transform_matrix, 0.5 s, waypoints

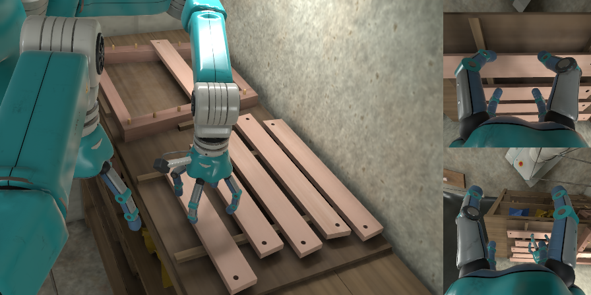R 290 12 1060, 0 0 -100, 0 100 0, 126, tips 0 -73 123, 72 0 123, 0 72 123, -72 0 123. L 384 272 876, -1 2 -100, -100 7 1, 87, tips 0 50 123, 50 0 123, 0 -50 123, -50 0 123. Base. Camera 543 -377 1508, -17 78 -60, 96 28 9
right matrix: -1.000 -0.001 -0.002 0.290 -0.001 1.000 0.000 0.012 0.002 0.000 -1.000 1.060; gripper: 0.126; thumb: 0.000 -0.073 0.123; index: 0.072 0.000 0.123; middle: 0.000 0.072 0.123; ring: -0.072 0.000 0.123
left matrix: -0.067 -0.998 -0.014 0.384 -0.998 0.067 0.016 0.272 -0.015 0.015 -1.000 0.876; gripper: 0.087; thumb: 0.000 0.050 0.123; index: 0.050 0.000 0.123; middle: 0.000 -0.050 0.123; ring: -0.050 0.000 0.123
base: 0.000 0.000 0.000

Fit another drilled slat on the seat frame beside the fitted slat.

right matrix: -1.000 -0.001 -0.001 0.290 -0.001 1.000 0.000 0.012 0.001 0.000 -1.000 1.060
left matrix: -0.068 -0.998 -0.013 0.384 -0.998 0.067 0.015 0.270 -0.014 0.014 -1.000 0.842; thumb: 0.000 0.051 0.123; index: 0.051 0.000 0.123
